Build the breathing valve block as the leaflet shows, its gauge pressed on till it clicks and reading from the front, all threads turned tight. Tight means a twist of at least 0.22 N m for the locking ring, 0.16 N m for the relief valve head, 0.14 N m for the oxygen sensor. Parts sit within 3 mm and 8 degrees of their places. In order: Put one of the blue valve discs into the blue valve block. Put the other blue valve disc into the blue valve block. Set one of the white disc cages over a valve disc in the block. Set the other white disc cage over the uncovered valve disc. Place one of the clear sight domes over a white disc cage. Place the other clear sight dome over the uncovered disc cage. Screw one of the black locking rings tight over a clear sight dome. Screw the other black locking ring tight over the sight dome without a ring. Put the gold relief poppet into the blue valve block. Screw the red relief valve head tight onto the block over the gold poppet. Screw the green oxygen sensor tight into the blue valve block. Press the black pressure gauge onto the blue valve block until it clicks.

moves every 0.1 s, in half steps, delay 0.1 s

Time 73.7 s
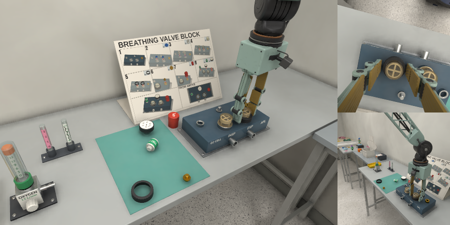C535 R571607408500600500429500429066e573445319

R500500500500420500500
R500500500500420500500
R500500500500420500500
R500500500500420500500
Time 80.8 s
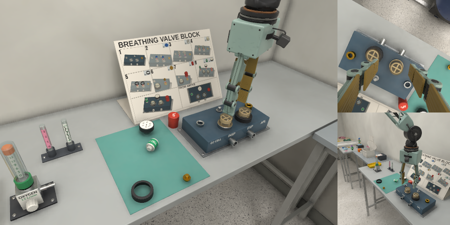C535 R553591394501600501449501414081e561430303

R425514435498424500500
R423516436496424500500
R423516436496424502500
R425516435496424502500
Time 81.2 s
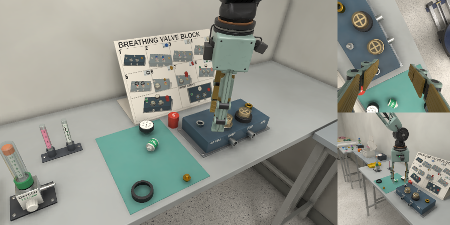C535 R536595380501600501505501400081e552426297

R427514435498426502500
R423516438496426502500
R425514435496424502500
R423516438496424502500
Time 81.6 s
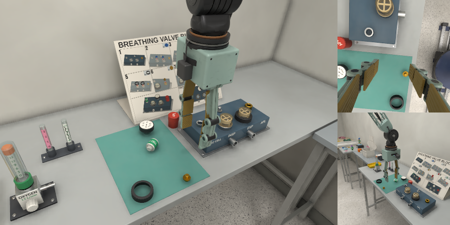C535 R519598366501600501559500419081e542424291

R425516435498426502500
R425516437498426502500
R425518437498424502500
R427522439496428500500
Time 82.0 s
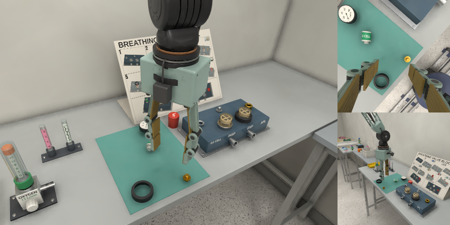C535 R503602352501600501594500465081e531423286

R436534446496446500500
R449546457498468502500
R471546475498486504500
R489532491
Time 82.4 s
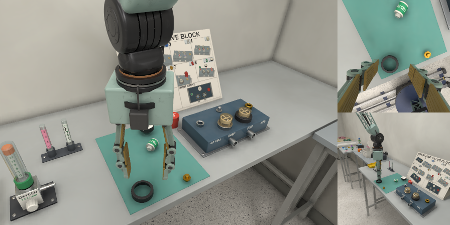C535 R490610341502600501600498501081e521427286

R498516500
hold
hold
hold
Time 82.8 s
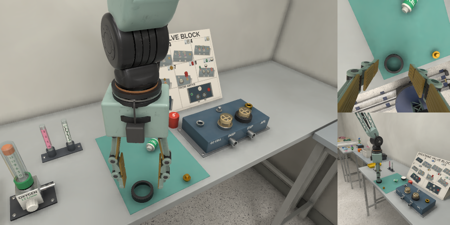C535 R489613341500600500600500501081e521428287

hold
R500508500
R500520500
R500532502
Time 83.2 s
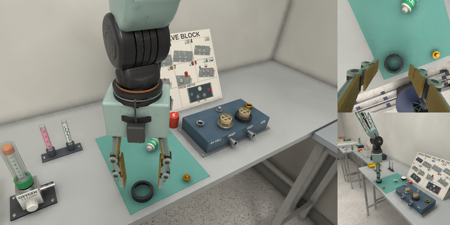C535 R489614341500600500600500500081e520429288

R500538502
R500532500
R500522498
hold
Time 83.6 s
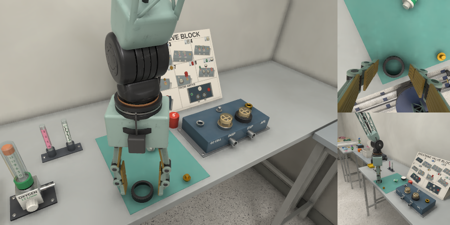C535 R489621341500600500600500500081e518434292

hold
hold
R500500500500500500471
hold
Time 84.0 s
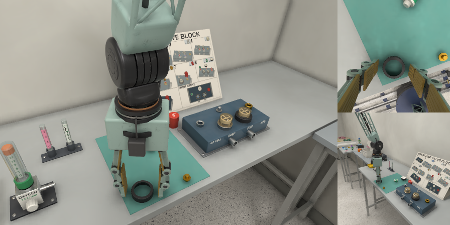C535 R489622341500600500600500500081e518433292

hold
hold
hold
hold
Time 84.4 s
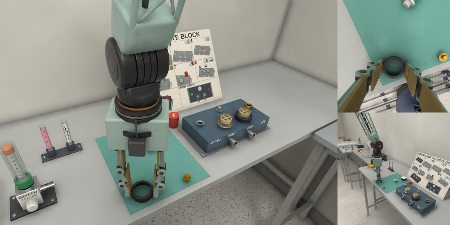C535 R489622341500600500600500500057e518434292

hold
R500500500500500500490
hold
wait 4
R500488500
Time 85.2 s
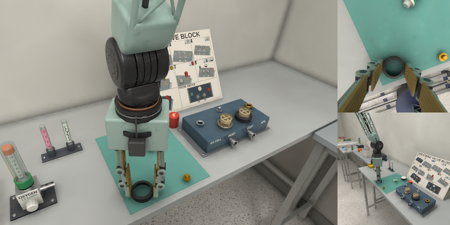C535 R489622341500600500600500500057e518434292

R504476504500498500500
R520464516500490500500
R536462533500478500500
R545466542498458500500
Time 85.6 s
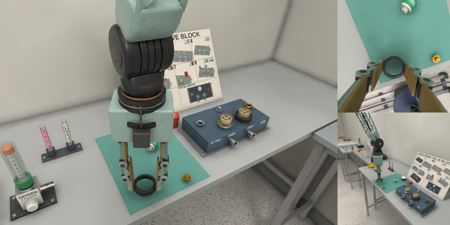C535 R493615344500600500600500509057e523430290

R549472545500440498500
R549476547500432498500
R549478545502430498500
R551478547502430498500
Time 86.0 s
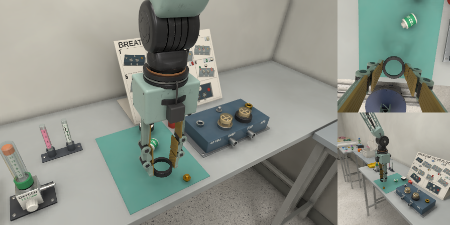C535 R504609354499600499583501555057e532428293

R551478545502432498500
R551478545502432498500
R551478545502430498500
R549478547502430500500
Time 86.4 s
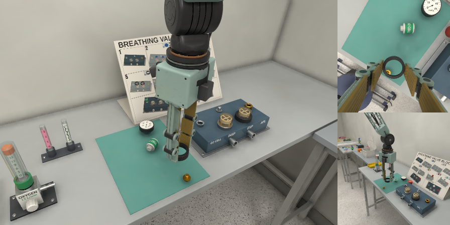C535 R515604364500600499544501590057e540427295

R549478547502430500500
R551480547502430498500
R551478545502430498500
R551478545502430498500
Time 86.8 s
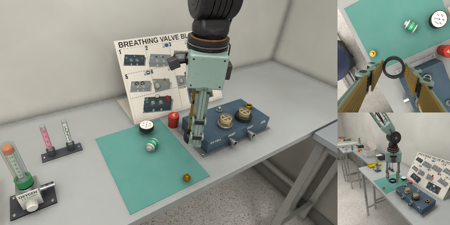C535 R527599374499600499491501600057e548428298

R549478545502430498500
R549480547502430500500
R551478545502430500500
R551478547502430500500
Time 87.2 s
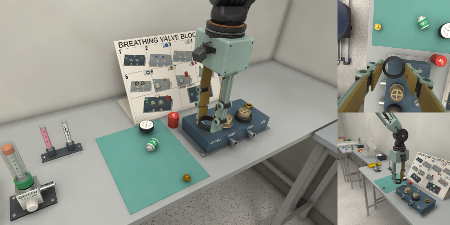C535 R538594384499600499441500581057e555429301

R551480547502430498500
R551486547502434498500
R549498545502448498500
R544510540502464500500
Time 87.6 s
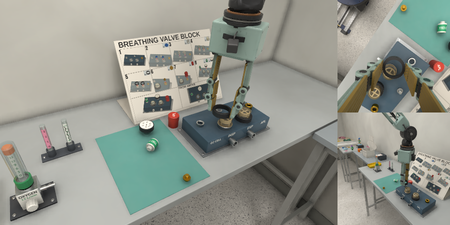C535 R549591394500600499411500545057e561432305

R527522525502482500500
R511522511
R500512502
hold
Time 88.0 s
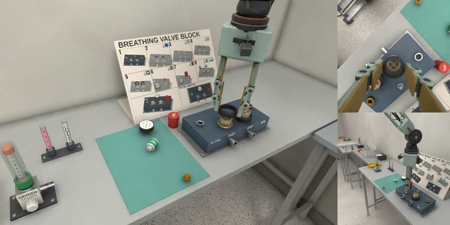C535 R553595398499600500407500537057e563435308

R500500498
hold
hold
hold
R500510500
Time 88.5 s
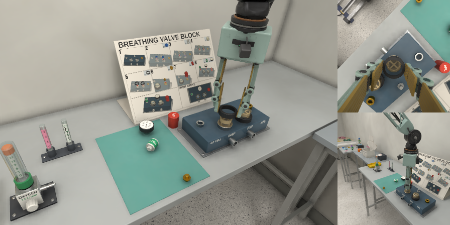C535 R553595398500600500407500538057e563434308

R500520500
R500528502
R500530500
R500530500
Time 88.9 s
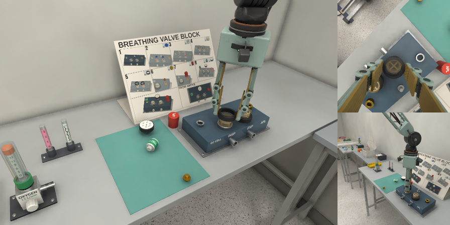C535 R553600398500600500407500538057e562437311

R500528500
R500522500
R500516500
hold
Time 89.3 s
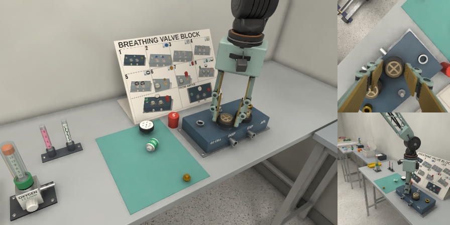C535 R553606398500600500407500538057e562440313

hold
R500502500500534500500
R500504500500568500500
R500504500500580500500
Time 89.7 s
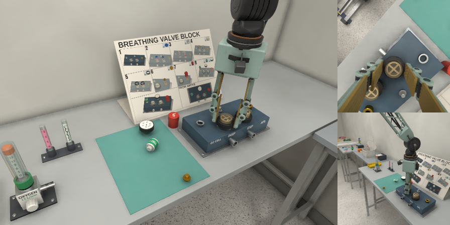C535 R553606398500600500415500553057e562440313

R500504500500582500500
R500504500500582500500
R500504500500582500500
R500504500500582500500
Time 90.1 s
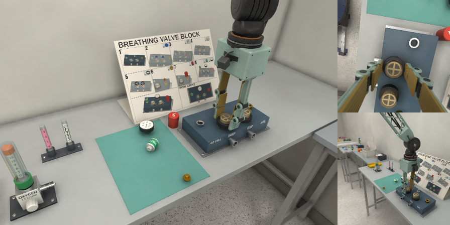C535 R553606398500600500462500592057e562440313

R500504500500582500500
R500504500500582500500
R500504502500582500500
R500504502500582500500
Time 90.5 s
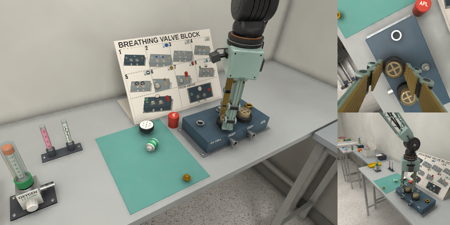C535 R553606398500600500523500597057e562439313

R500504502500582500500
R500504502500582500500
R500504502500582500500
R500504502500582500500
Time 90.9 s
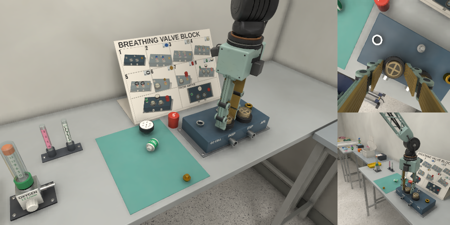C535 R553606398500600500575500566057e562439313

R500504502500582500500
R500504502500582500500
R500504502500582500500
R500504502500582500500
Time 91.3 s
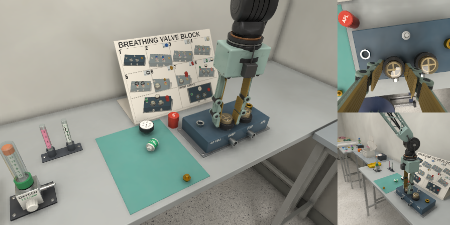C535 R553606398500600500599500510057e562439313

R500504502500582500500
R500504502500582500500
R502504502500582500500
R502504502500582500500
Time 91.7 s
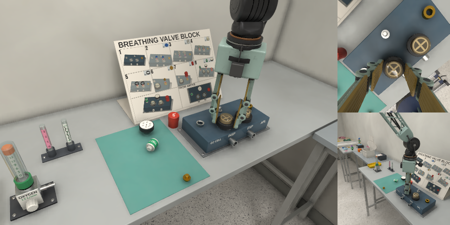C535 R552606398500600500587500451057e562440313

R502504502500582500500
R502504502500582500500
R502504502500582500500
R502504502500582500500
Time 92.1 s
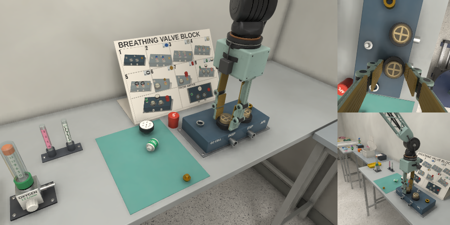C535 R552606398500600500542500409057e562440313

R502504502500582500500
R502504502500582500500
R502504502500582500500
R502504502500582500500
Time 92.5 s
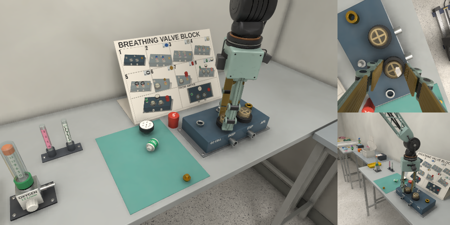C535 R552606398500600500482500402057e562440313

R502504500500582500500
R502504500500574500500
R502504500500564500500
R502504500500548500500
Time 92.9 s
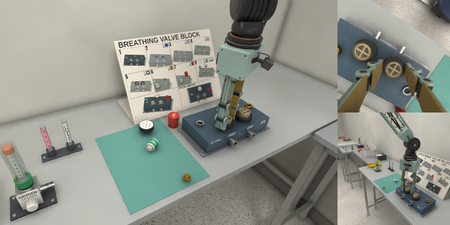C535 R552606398500600500431500428057e562440313

R502504500500530500510
R502502500500516500509
hold
hold
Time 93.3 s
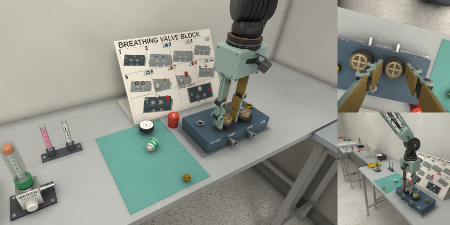C535 R553607398500600500418500443061e562440313

hold
R500500500500478500500
R500500502500444500500
R500500500500424500500
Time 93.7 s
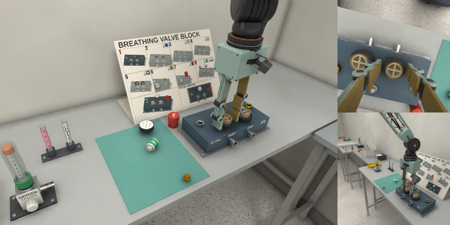C535 R553607398500600500425500433066e562440314

R500500500500420500500
R500500500500420500500
R500500500500420500500
R500500500500420500500
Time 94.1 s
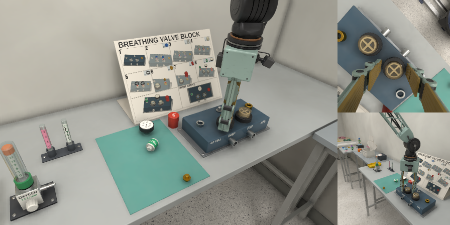C535 R553607398500600500477500403066e562440314

R500500500500418500500
R498500500500418500500
R500500500500420500500
R500500500500420500500
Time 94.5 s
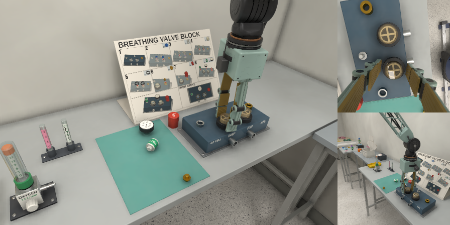C535 R553607398500600500538500408066e562440314

R500500500500420500500
R500500500500420500500
R500500500500420500500
R500500500500420500500
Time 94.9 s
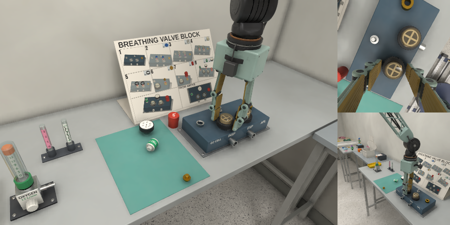C535 R553607398500600500585500447066e562440313

R500500500500418500500
R500500500500418500500
R500500500500420500500
R500500500500420500500
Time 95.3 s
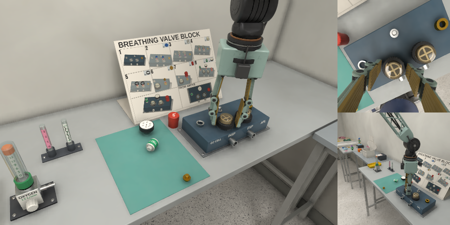C535 R553607398500600500600500506066e562440313

R500500500500420500500
R500500500500420500500
R500500500500420500500
R500500500500420500500
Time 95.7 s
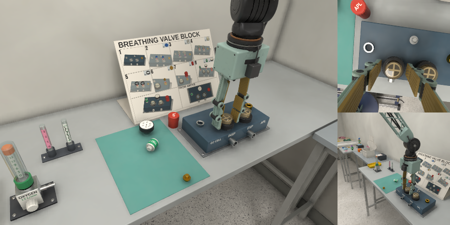C535 R553607398500600500578500563066e562440313

R500500500500420500500
R500500500500420500500
R500500500500420500500
R500500500500418500500
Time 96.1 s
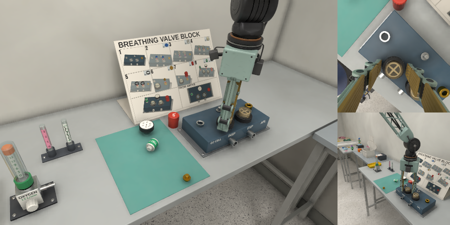C535 R553607398500600500527500596066e562440314

R500500500500420500500
R500500500500420500500
R500500500500420500500
R500500500500420500500
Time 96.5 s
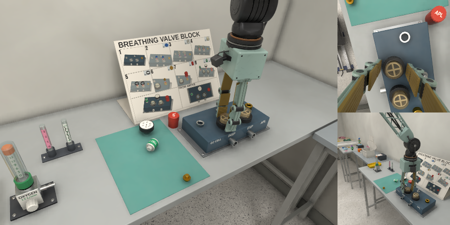C535 R553607398500600500466500594066e562440314

R500500500500418500500
R500500500500422500500
R500500500500434500500
R500500500500448500500
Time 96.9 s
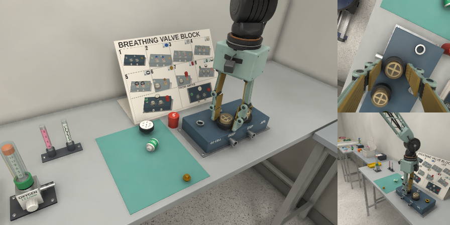C535 R553607398500600500419500559066e562440314

R500500500500466500500
R500500500500480500500
hold
hold
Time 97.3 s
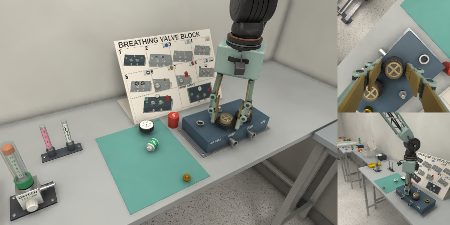C535 R553607398500600500407500538066e562440314

R500500500500500500486
hold
hold
R500500500500502500492
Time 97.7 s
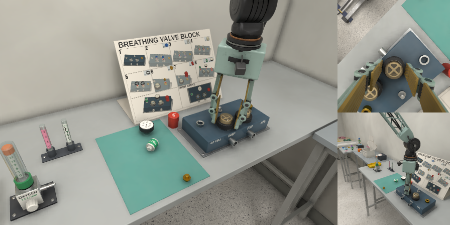C535 R553607398500600500407500538056e562440314

hold
hold
R500500500500534500500
R500500500500568500500
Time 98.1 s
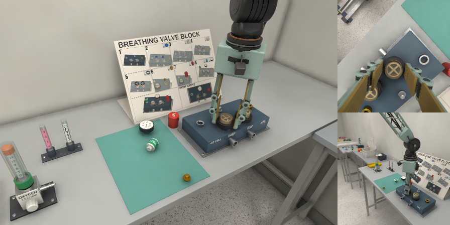C535 R553607398500600500409500541056e562440314

R500500500500580500500
R500500500500580500500
R500500500500580500500
R500500500500582500500
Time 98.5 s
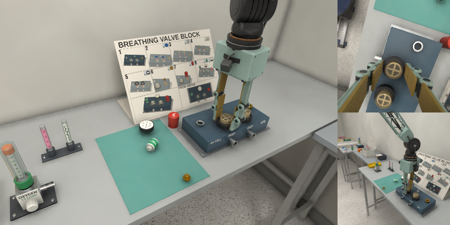C535 R553607398500600500449500586056e562440314

R500500500500582500500
R500500500500580500500
R500500500500580500500
R500500502500580500500
